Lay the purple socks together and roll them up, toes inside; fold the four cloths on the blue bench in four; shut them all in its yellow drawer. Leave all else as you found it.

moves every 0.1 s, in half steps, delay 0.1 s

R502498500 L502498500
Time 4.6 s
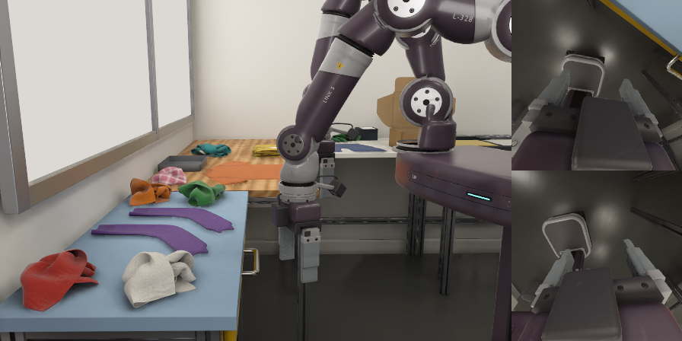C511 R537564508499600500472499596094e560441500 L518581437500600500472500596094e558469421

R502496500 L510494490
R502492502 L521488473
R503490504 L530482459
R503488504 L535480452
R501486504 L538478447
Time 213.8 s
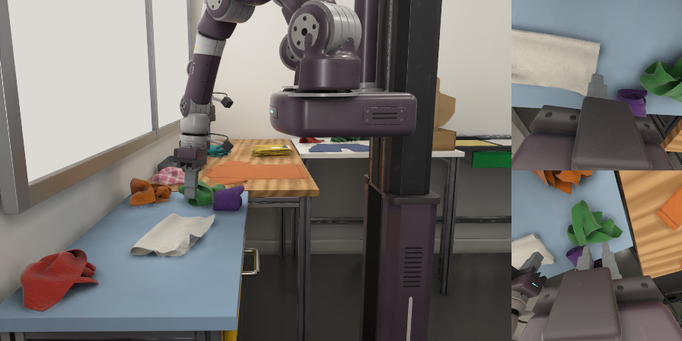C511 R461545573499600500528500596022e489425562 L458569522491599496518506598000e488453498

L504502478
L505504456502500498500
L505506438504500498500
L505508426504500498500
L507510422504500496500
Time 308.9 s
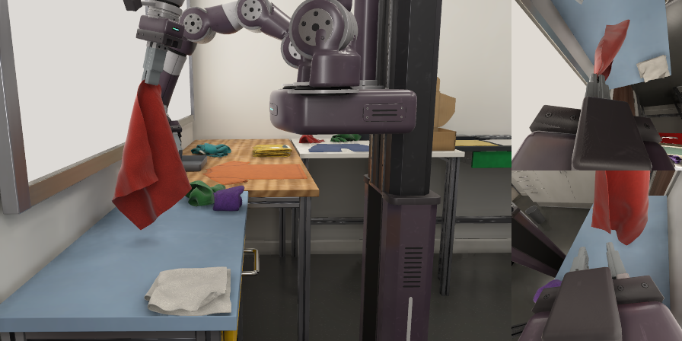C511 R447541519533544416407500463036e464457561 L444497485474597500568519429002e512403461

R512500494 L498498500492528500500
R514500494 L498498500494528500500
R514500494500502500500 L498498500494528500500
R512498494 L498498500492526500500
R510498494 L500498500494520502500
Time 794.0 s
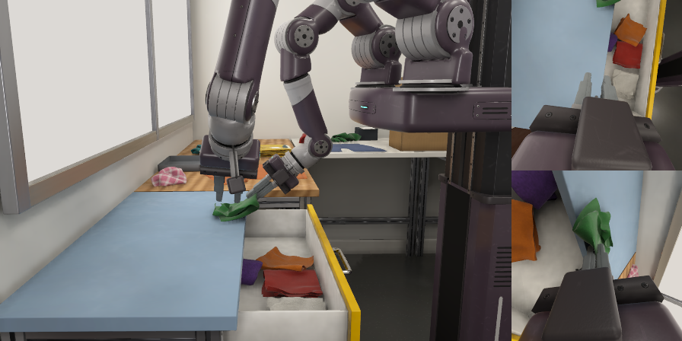C511 R495573531421562500438421501006e527470526 L487549444493578562599511498022e516440420

hold
hold
hold
hold
hold
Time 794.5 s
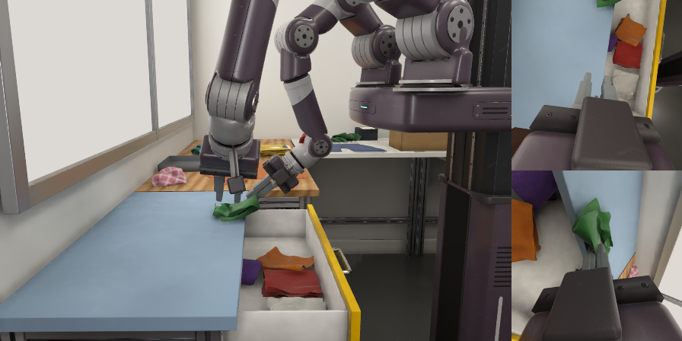C511 R495573531421562500438421501006e527470526 L487549444493578562599511498022e516440420

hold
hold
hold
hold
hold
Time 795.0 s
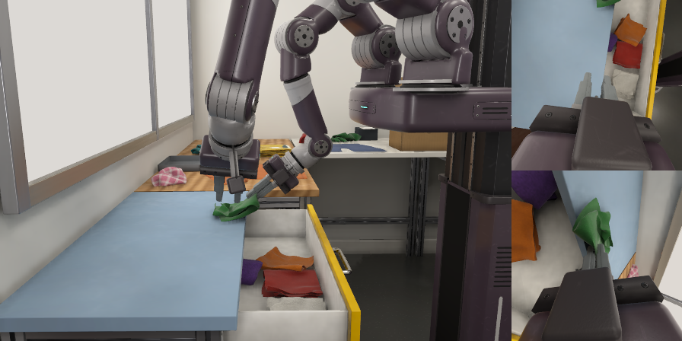C511 R495573531421562500438421501006e527470526 L487549444493578562599511498022e516440420

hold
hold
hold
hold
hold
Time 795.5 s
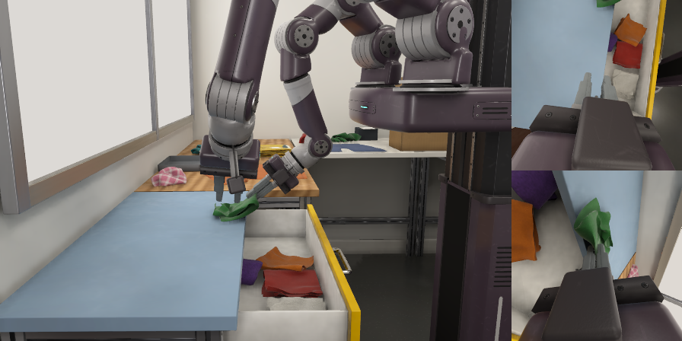C511 R495573531421562500438421502006e527470526 L487549444493578562599511498022e516440420

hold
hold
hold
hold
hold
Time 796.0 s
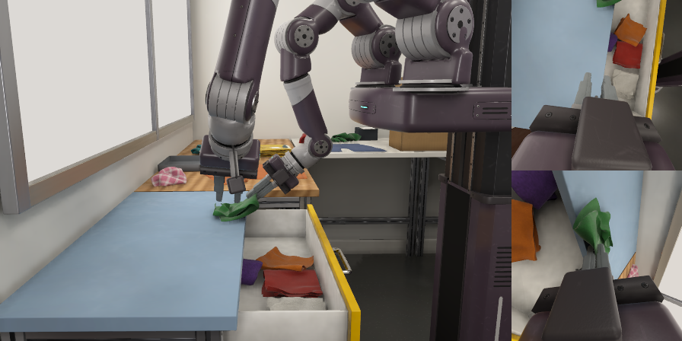C511 R495573531421562500438421501006e527470526 L487549444493578562599511498022e516440420

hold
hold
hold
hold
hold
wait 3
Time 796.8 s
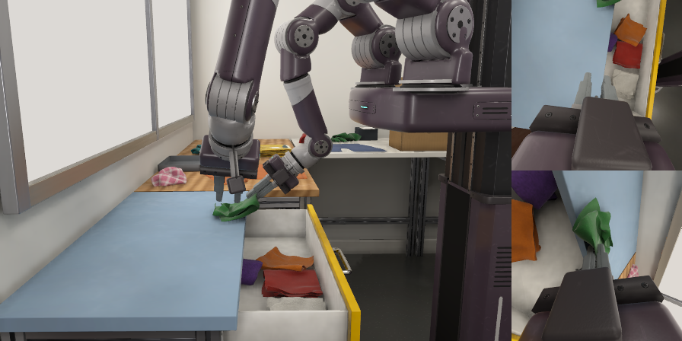C511 R495573531421562500438421502006e527470526 L487549444493578562599511498022e516440420

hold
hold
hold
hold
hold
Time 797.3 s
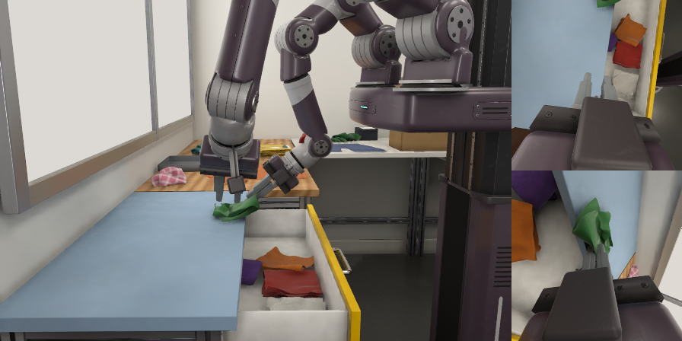C511 R495573531421562500438421502006e527470526 L487549444493578562599511498022e516440420

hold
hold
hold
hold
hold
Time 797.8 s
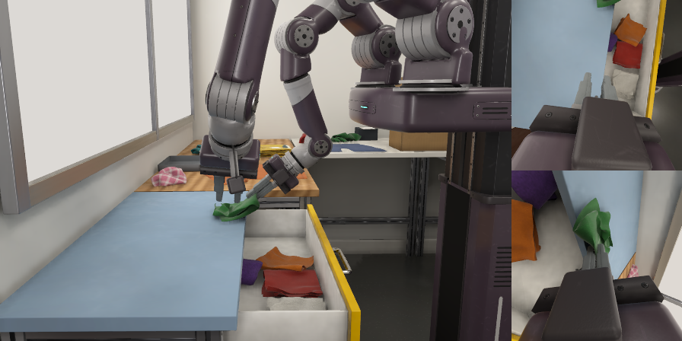C511 R495573531421562500438421501006e527470526 L487549444493578562599511498022e516440420

R502492500500500494500
R500484500500500486500
R500478502500500480500
R500474502500500476500
R502470502500500474500
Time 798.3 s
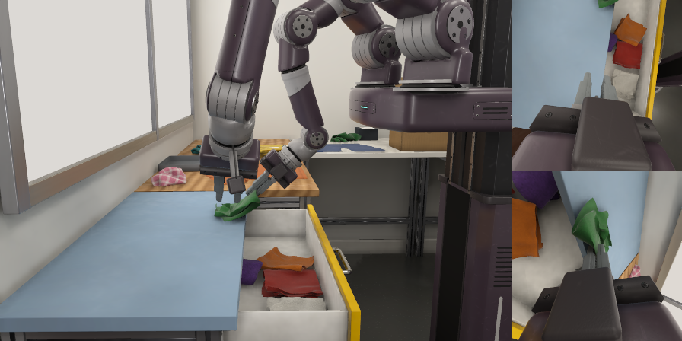C511 R495570531429570500430429502006e526459528 L487549444493578562599511498022e516440420

R502470502500500474500
R500470502500500474500
R500470502500500474500
R502468504498502474500
R502464506496506476500
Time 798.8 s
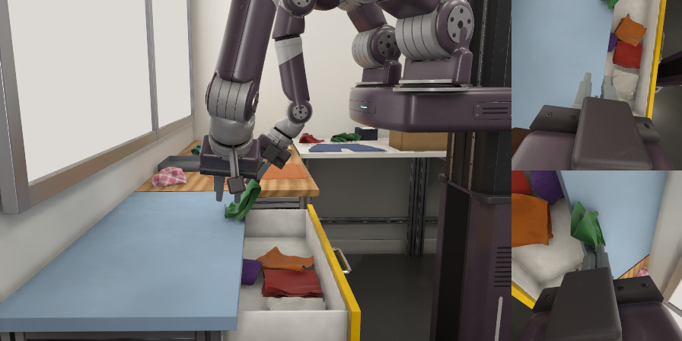C511 R495562531447585500415447502006e527442532 L487549444493578562599511498022e516440420

R502460510496510476500
R504462510494510478500
R504468508494508482500
R502478508496506488500
R500488506498504494500
